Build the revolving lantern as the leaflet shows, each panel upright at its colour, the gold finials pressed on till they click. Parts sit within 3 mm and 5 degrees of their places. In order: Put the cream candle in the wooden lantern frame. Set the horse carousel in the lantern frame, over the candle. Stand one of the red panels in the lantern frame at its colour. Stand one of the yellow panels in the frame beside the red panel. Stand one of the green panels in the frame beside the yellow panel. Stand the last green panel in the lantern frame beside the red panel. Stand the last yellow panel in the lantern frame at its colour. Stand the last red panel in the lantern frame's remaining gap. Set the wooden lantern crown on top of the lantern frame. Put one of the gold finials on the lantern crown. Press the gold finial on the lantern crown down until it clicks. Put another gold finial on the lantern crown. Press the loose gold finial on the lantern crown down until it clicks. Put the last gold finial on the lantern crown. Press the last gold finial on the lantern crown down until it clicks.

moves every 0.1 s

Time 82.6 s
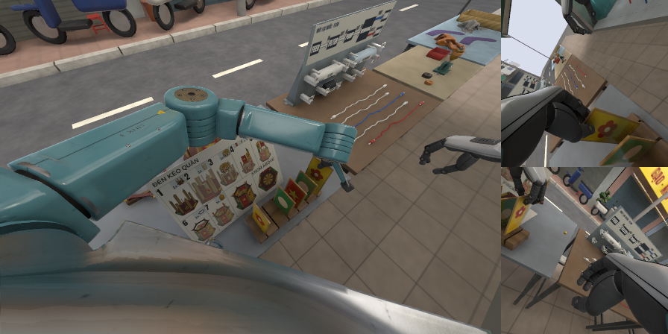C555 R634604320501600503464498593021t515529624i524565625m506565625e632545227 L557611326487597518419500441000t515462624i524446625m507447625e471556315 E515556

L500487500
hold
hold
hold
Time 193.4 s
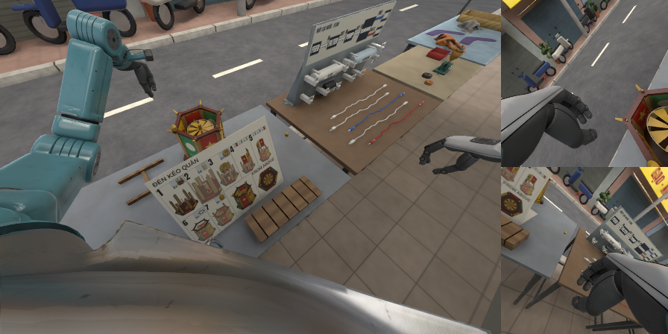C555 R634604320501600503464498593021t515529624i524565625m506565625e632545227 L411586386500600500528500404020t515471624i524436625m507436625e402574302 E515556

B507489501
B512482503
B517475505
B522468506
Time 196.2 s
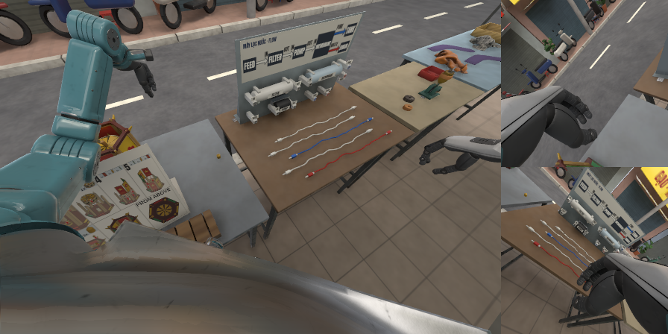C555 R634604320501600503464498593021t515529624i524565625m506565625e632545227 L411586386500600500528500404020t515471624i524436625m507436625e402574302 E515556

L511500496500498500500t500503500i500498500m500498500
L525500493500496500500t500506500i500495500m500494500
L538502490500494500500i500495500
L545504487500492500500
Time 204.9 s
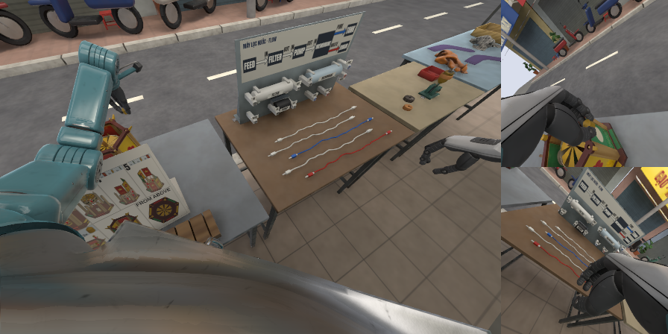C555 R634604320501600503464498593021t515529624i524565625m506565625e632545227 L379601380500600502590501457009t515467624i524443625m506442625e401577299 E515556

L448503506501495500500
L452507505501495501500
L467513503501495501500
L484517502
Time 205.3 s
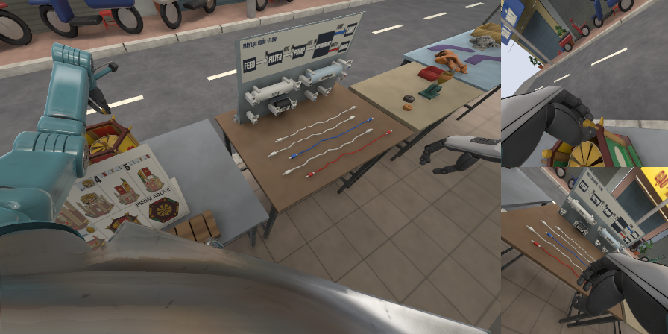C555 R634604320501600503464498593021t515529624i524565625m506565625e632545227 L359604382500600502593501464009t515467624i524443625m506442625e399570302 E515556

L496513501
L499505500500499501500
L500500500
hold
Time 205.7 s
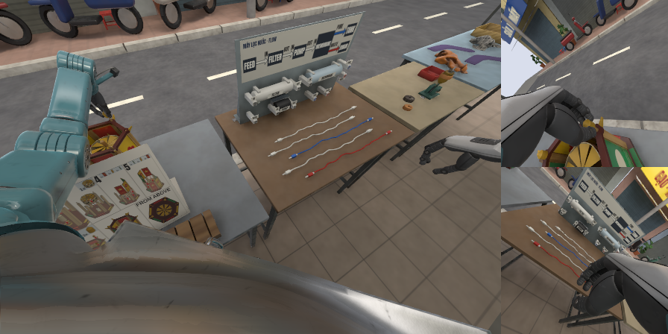C555 R634604320501600503464498593021t515529624i524565625m506565625e632545227 L358607383499600503594501465009t515467624i524443625m506442625e400570302 E515556

hold
hold
hold
L500502500499500499500
L501505500497500499500
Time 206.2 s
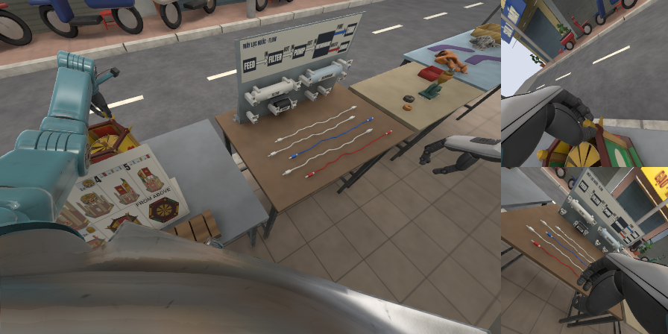C555 R634604320501600503464498593021t515529624i524565625m506565625e632545227 L358608382500600501594500465009t515467624i524443625m506442625e400570302 E515556

L501507500
L500508500
L500509500
L500509500
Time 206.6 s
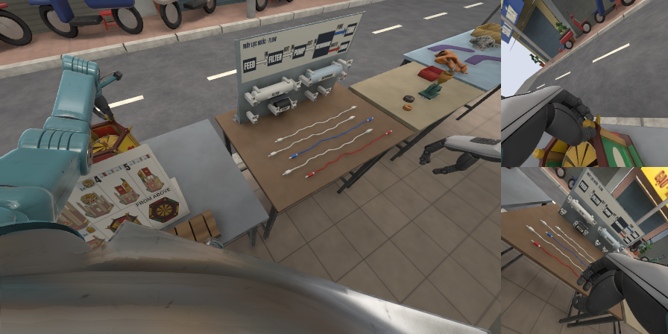C555 R634604320501600503464498593021t515529624i524565625m506565625e632545227 L358611382500600500594500465009t515467624i524443625m506442625e401570303 E515556

L501507500
hold
hold
hold
hold
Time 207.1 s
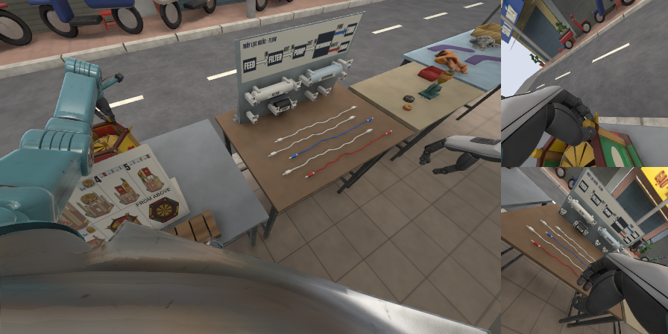C555 R634604320501600503464498593021t515529624i524565625m506565625e632545227 L358612382500600500594500465009t515467624i524443625m506441625e401570303 E515556

L500500500t500495499i499502499m500503499
L500499500t501500500i500501500m500501500
Lt500501500i500499500m500499500
L500498500t500502500i500498500m500498500
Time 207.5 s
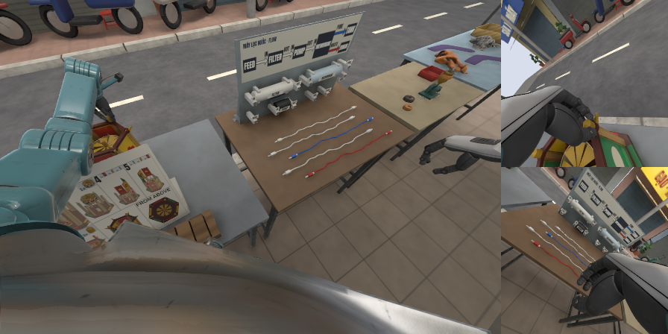C555 R634604320501600503464498593021t515529624i524565625m506565625e632545227 L358612382500600500594500465012t515468624i524442625m506440626e401570303 E515556

L501495500t500502500i500498500m500498500
L501491500t500502500i500497500m500498500
L501490499
L500491499500501500500i500497500m500498500
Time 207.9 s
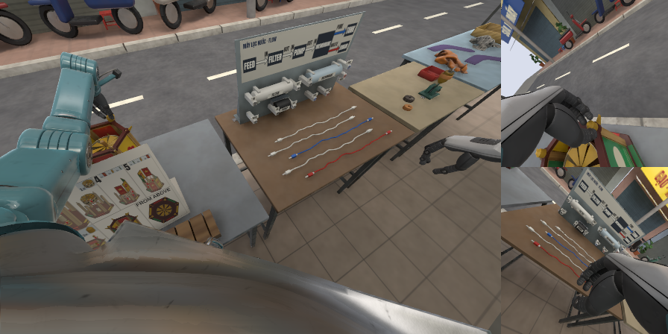C555 R634604320501600503464498593021t515529624i524565625m506565625e632545227 L358608382500600500594500465017t515470624i524439625m506438626e400570303 E515556

L500495499
hold
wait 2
Lt500495500i500505500m500506500
hold
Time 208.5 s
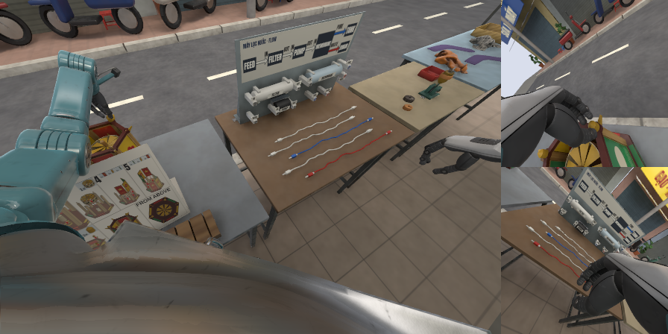C555 R634604320501600503464498593021t515529624i524565625m506565625e632545227 L358608382500600500593500464014t515468624i524439626m506439626e400570303 E515556

Lt500495500i500505500m500506500
Lt500495500i500504500m500504499
Lt500496499i499503499m500503499
Lt500494498i499503499m500504498
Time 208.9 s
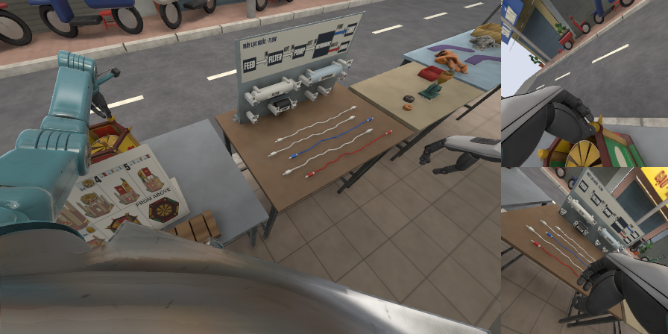C555 R634604320501600503464498593021t515529624i524565625m506565625e632545227 L358608382500600500593500464005t515463624i524444625m506444625e400570303 E515556

Lt500496498
Lt500496499i500502500m500503499
L500501501t500497499i500503499m500502499
L500504500t500496499m500502499
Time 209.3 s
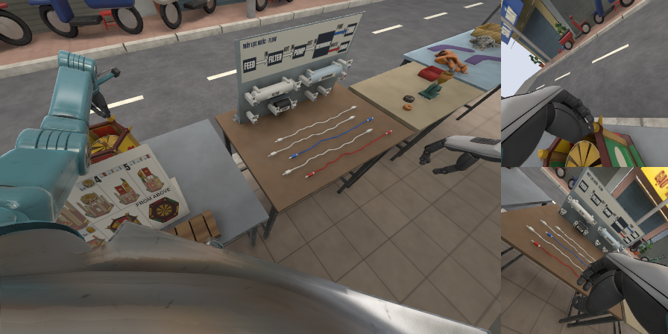C555 R634604320501600503464498593021t515529624i524565625m506565625e632545227 L358608382500600500593500464000t515459623i524447624m506447624e400570303 E515556

L500507500t500499500i500501500m500501500
L501509500
L501511500
L501513501
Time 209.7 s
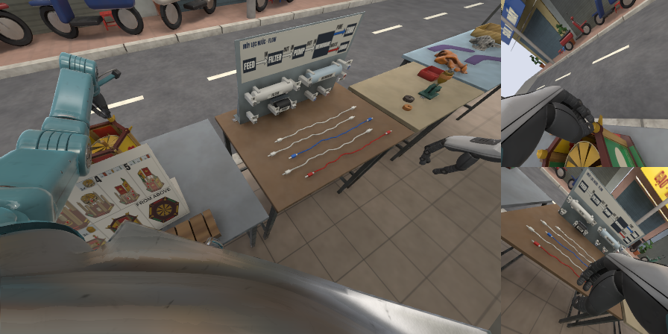C555 R634604320501600503464497593021t515529624i524565625m506565625e632546228 L358608383499600501593501464000t515459623i524447625m506448623e400570303 E515556

L501515500m500499501
L502515500m500499501
L502516501
hold
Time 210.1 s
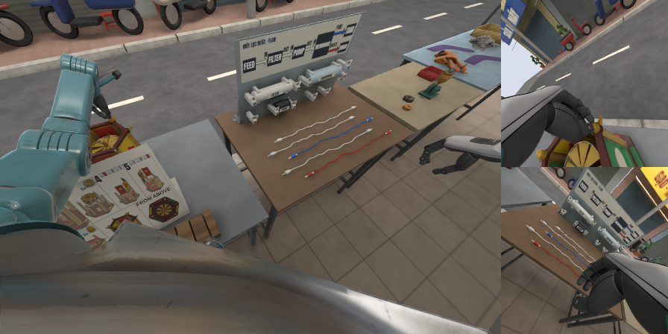C555 R634604320501600503464497593021t515529624i524565625m506565625e631546228 L357609383499600501593501464000t515459623i524447625m506449623e400570303 E515556

L502513500
L502509500
L502505501
L502501501
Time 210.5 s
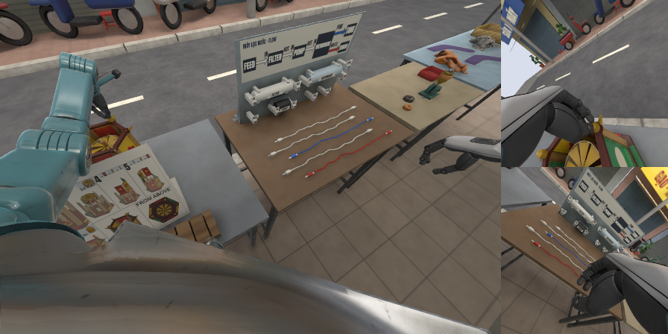C555 R634604320501600503464498593021t515529624i524565625m506565625e632545228 L358608382500600500593500464000t515459623i524446625m506448623e400570303 E515556

L502499501
L501499501i499502499m500501500
Lt500499500
Lt500498500m501500500
hold
Lt501500500i500499500m500498500
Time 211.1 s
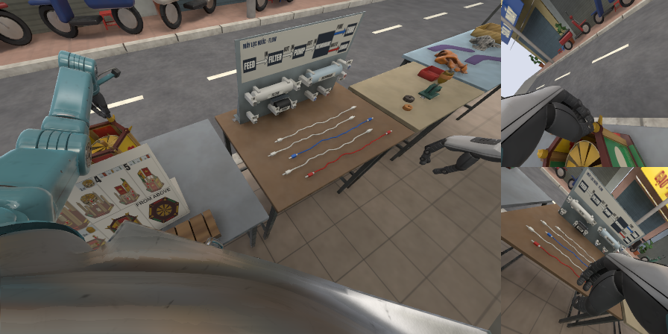C555 R634604320501600503464498593021t515529624i524565625m506565625e632545227 L358608382500600500593500464000t515458623i523447624m507448624e400570303 E515556

L500502500t500505501i501495501m500495501
Lt500510501i501491501m500490502
L500503500t500511501i501491501m500489502
L500504501m500489502
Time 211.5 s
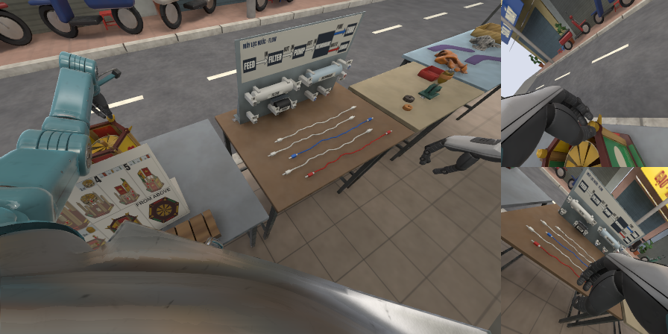C555 R634604320501600503464498593021t515529624i524565625m506565625e632545227 L358609382500600500593500464014t515467624i524439625m506439625e400570303 E515556

L500506500i500497500
L500507500m500499500
L500508500
L500506500
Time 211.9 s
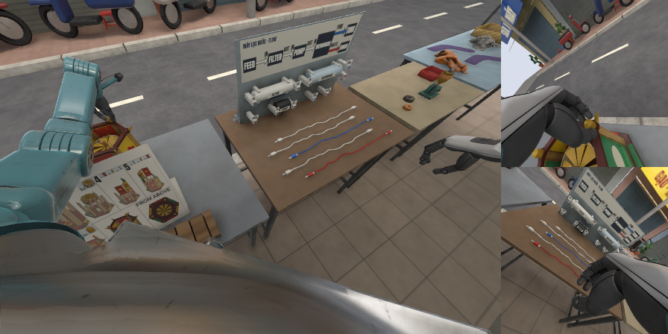C555 R634604320501600503464498593021t515529624i524565625m506565625e632545227 L358612382500600500593500464018t516470624i524437625m506436625e401571303 E515556

L500503500
L500501500
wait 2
Lt500495500i500505500m500505500
hold
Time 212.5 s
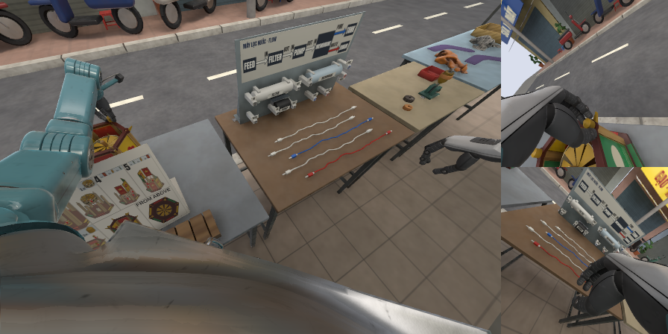C555 R634604320501600503464498593021t515529624i524565625m506565625e632545227 L358612382500600500593500464017t516469624i524437625m506437625e401571302 E515556

Li500505500m500505500
Lt499496500i500499500m500499500
Lt500498499i499502499m500501499
hold
L500500500t500498499i499505499m500504499
L500498500500499500500
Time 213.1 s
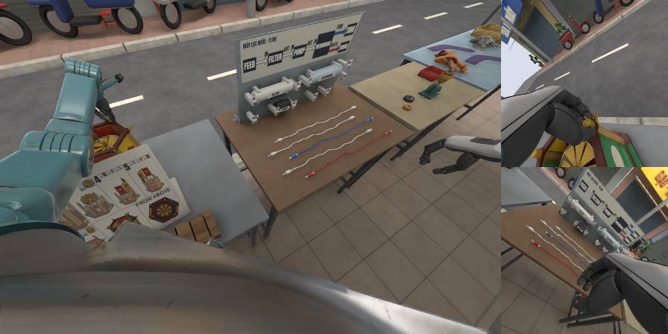C555 R634604320501600503464498593021t515529624i524565625m506565625e632545227 L358612382500600500593500464011t515466624i524439626m506439625e401571302 E515556

L500497500
L501496500
L500495499
L500495499i500502499m500501499
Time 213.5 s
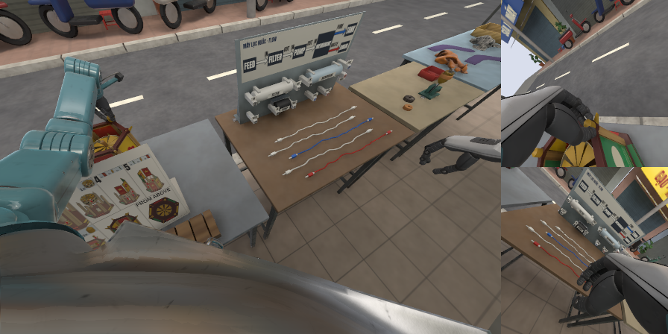C555 R634604320501600503464498593021t515529624i524565625m506565625e632545227 L359612382500600500594500465011t515467624i524441626m506440626e401571303 E515556

L500495500
hold
hold
hold
